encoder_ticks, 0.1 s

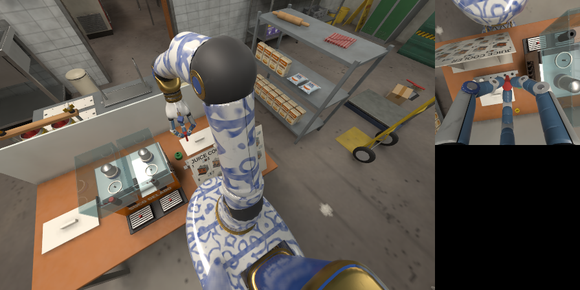R joints -1 15 4 106 2 75 -46, 408 41 372, -27 3 -96, 62 77 -15, 13, tips 0 -15 146, 12 7 146, -13 7 146. Torso joints 588. Base. Camera 1 116 879, 47 -27 -84, -49 -87 0
2039,2214,2098,3250,2072,2906,1527,13,0,-15,146,12,7,146,-13,7,146,588,0,0,2048

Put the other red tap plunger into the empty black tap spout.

2002,2188,2126,3209,2089,2993,1569,0,0,-7,142,3,2,141,-3,2,141,588,0,0,2048
